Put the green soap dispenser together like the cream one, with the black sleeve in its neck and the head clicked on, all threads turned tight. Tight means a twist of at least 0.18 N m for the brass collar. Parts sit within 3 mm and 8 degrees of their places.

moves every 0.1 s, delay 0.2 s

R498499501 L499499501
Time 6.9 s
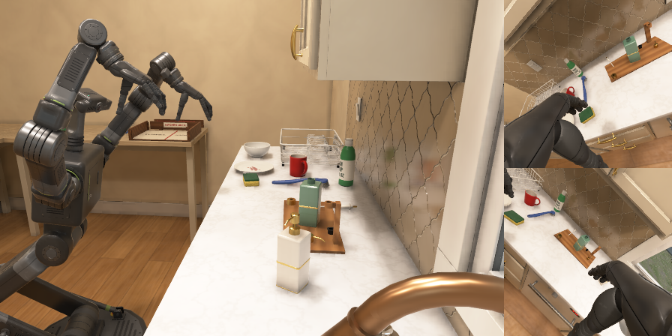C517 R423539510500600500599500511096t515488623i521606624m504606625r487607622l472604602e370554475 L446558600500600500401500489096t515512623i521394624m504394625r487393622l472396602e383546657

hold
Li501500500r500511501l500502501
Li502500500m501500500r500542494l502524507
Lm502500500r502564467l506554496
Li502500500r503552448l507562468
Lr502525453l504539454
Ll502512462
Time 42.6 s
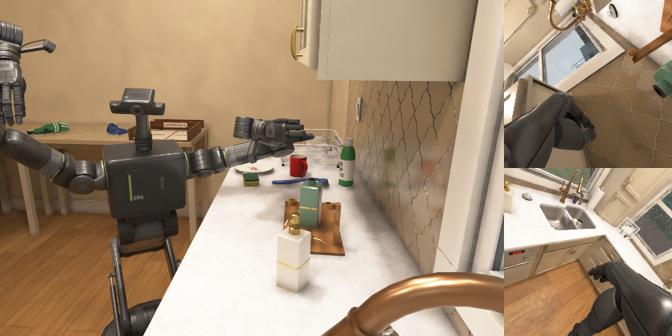C517 R355538482500600500541500409096t515488623i521606624m504606625r487607622l472604602e304554521 L546562533600502509491509599000t515460625i517448626m507457574r490460566l478461559e531587616

Lt500496499i500501500m500500497r500499498
Lm500500499l500500501
Lt501494498i501502499m500500501r500500501
Lt501494498i501505498m499500500r499500500l500501500
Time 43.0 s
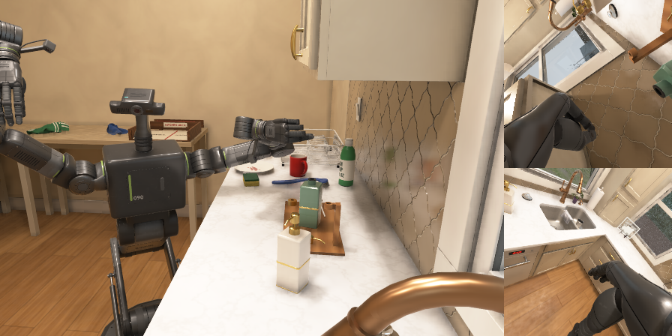C517 R355539482500600500541500409096t515488623i521606624m504606625r487607622l472604602e304554521 L546562533600502509491509599000t514460625i517449626m507456571r490459563l479460556e531587616

Lt501494498m500500499r499500499l500500499
Lm500500498r500500498l500500498
Li501505499m500500498
Lr500499499
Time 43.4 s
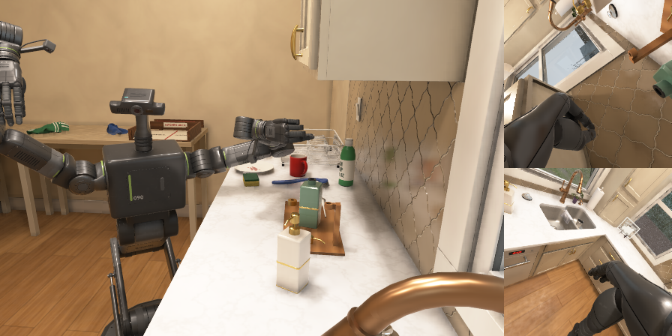C517 R355539482500600500541500409096t515488623i521606624m504606625r487607622l472604602e304554521 L546562533600502509491509599000t514459624i517448626m506456570r490459562l479460557e531587616

Lt501496498m500500499r500499499
Li501505498 B501499502
B504495509
B509489521
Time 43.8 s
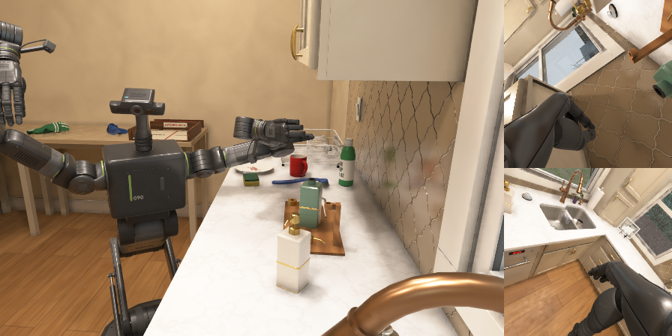C517 R355539482500600500541500409096t515488623i521606624m504606625r487607622l472604602e304554521 L546562533600502509491509599000t514459624i517448626m506456569r490459561l479460555e530587616

Li500503499 B514483533
L498499497 B519478543
B523473552
B527468562
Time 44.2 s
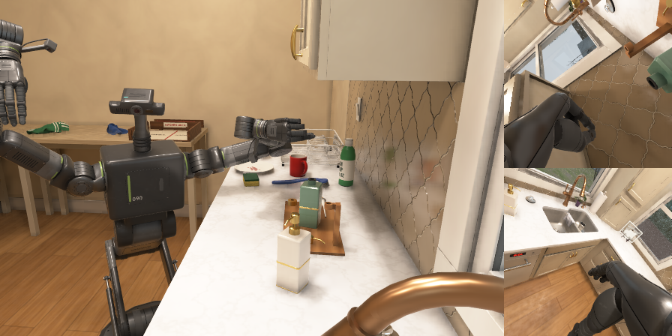C517 R360538474500600500548500412096t515488623i521606624m504606625r487607622l472604602e308554506 L547562538599502516484509598000t515459624i517448626m506456569r490459561l479460555e525587620

B530465569
B533463574
B535462577
B536461579
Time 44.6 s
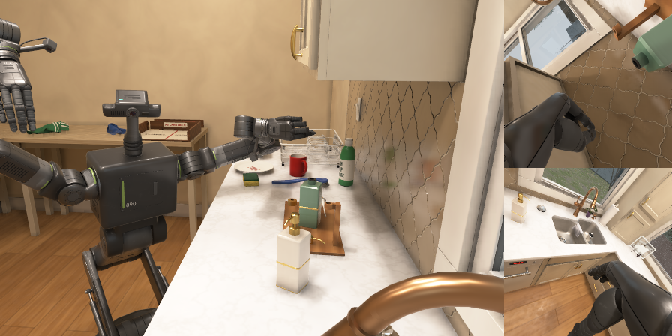C517 R380538450500600500565500424096t515488623i521606624m504606625r487607622l472604602e321554473 L549562553593502537463509593000t515459624i517448626m506456569r490459561l479460555e511587628

B536461580
Lt500496499 B535461579
B533463574
B531465570
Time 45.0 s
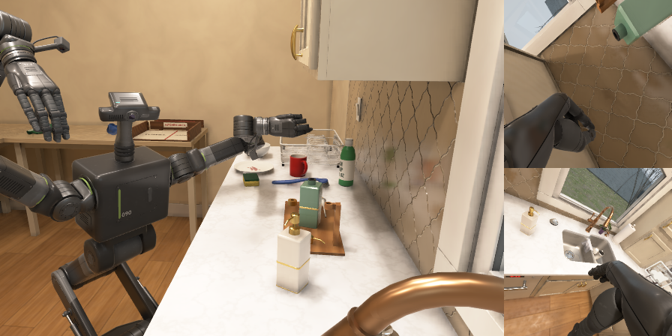C517 R405539432500600500580500439096t515488623i521606624m504606625r487607622l472604602e345554438 L549562567583502555445509583000t515459624i517448626m506456569r490459561l479460555e494587634

Lt501497499 B528468564
B524472555
Li501503499 B520477545
B516482536
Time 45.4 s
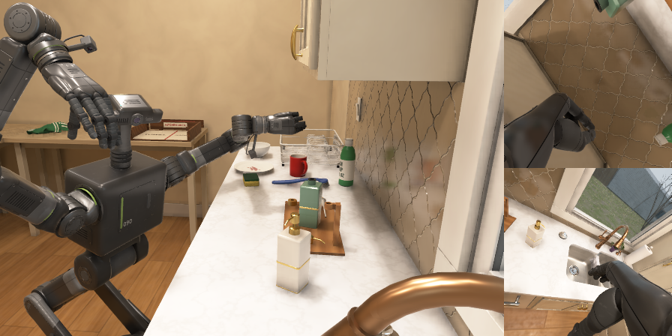C517 R431539419500600500590500456096t515488623i521606624m504606625r487607622l472604602e370554415 L545562581571501571430509570000t514459624i517448626m506456569r490459561l479460555e479587635

B510487525
B505494512
hold
hold
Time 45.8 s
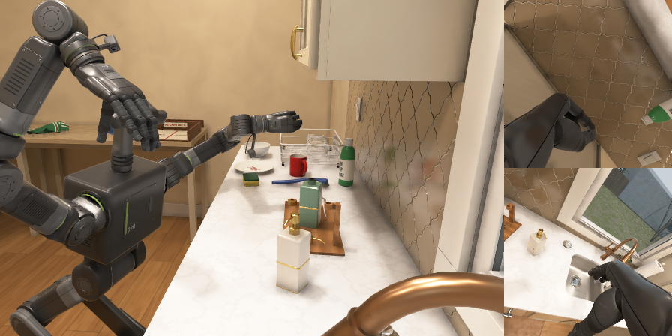C517 R445539415500600500594500465096t515488623i521606624m504606625r487607622l472604602e381554407 L543562587564502577423509563000t515459624i518448626m506456569r490459561l479460555e473587635

hold
hold
hold
hold
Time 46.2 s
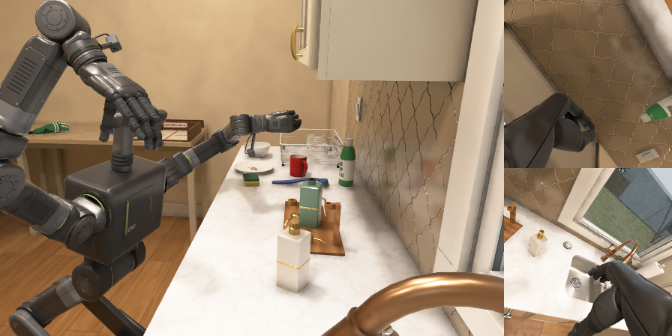C517 R445538416500600500594500465096t515488623i521606624m504606625r487607622l472604602e381554407 L543562588564502577423509563000t515459624i518448626m506456569r490459561l479460555e473587635

hold
hold
L508514499494497506500
L517530497487494512500t500502499i500497500m500500501r500501501l500500501
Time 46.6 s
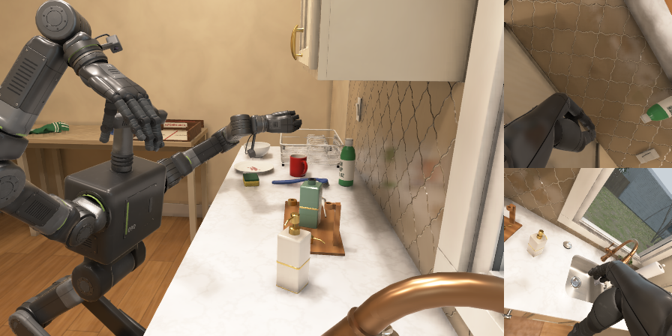C517 R445539416500600500594500465096t515488623i521606624m504606625r487607622l472604602e381554407 L543562587564502577423509563000t515459624i518448626m506456569r490459561l479460555e473587635

L524543493480490517500t500511500i499489501m500500504r500501503l500500502
L525548491474488519500t500516500i499484500m500500505r500502504l501501503
L525551490469487519500i498486500e519500479
L525552491467486517500t500507500i498493499m500500502r500500502l500500502e516503482
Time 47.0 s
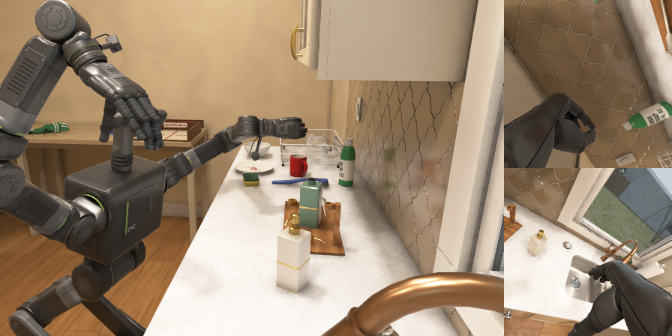C517 R445539416500600500594500465096t515488623i521606624m504606625r487607622l472604602e381554407 L550576586553528580416507554000t515465623i517442626m506457571r490460563l478460557e480586628

L525553492466485515500i499498500
L525554493466486514500t500499500i499500500r500499501
L525553494465486511500
L523549495467486509500
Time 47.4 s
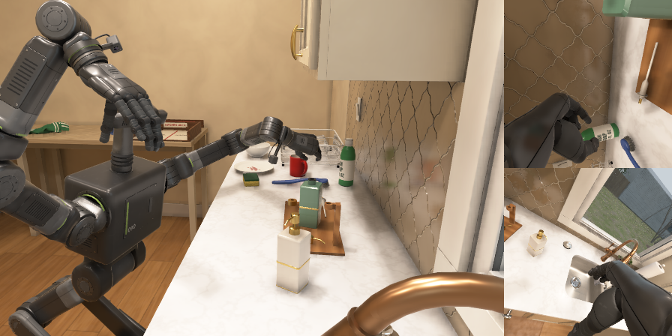C517 R445539415500600500594500465096t515488623i521606624m504606625r487607622l472604602e381554407 L559599581526572564406505532016t515475624i516432626m506457574r490460565l478461559e486590622

L518540496473489506500
L512529497480492503500
L506514499489496501500
L501504500t500499501
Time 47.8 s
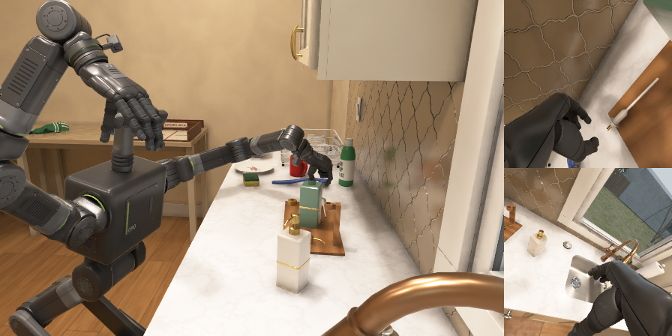C517 R445539416500600500594500465096t515488623i521606624m504606625r487607622l472604602e381554407 L567619578507595532401503513015t515474624i515432626m506457574r490460566l478461559e488597621

hold
hold
hold
L500509499
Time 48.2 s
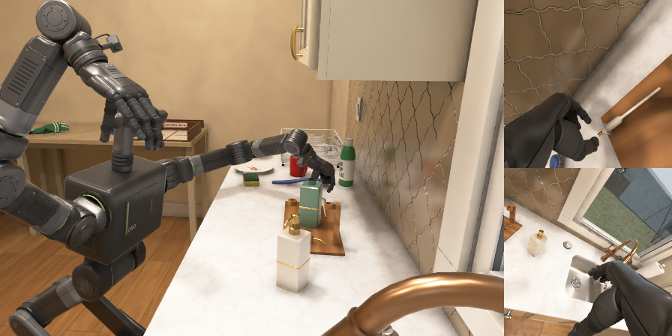C517 R445539416500600500594500465096t515488623i521606624m504606625r487607622l472604602e381554407 L568622577506597525401503511014t515473625i515432626m506457574r490460566l478461559e488598622

L500519498500500499500e498504503
L500522498
L499516499
L498510500
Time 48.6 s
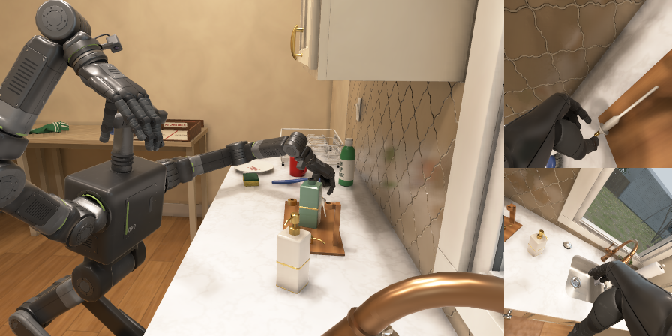C517 R445539416500600500594500465096t515488623i521606624m504606625r487607622l472604602e381554407 L569627577506596526401504511014t515473625i515432626m506457574r490460566l478461559e487599623

hold
hold
Lt500497500i499502500
Lt500494500i500504500
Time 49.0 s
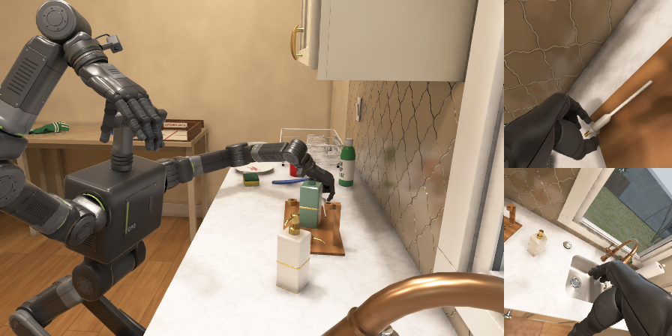C517 R445539416500600500594500465096t515488623i521606624m504606625r487607622l472604602e381554407 L569631577507596525401504511014t515473625i515432626m506457574r490460566l478461559e487600623

Li500505500
Lt500495500i500505500
Lt500495500i500505500
Lt500495500i501505500
Lt500495500i501505500
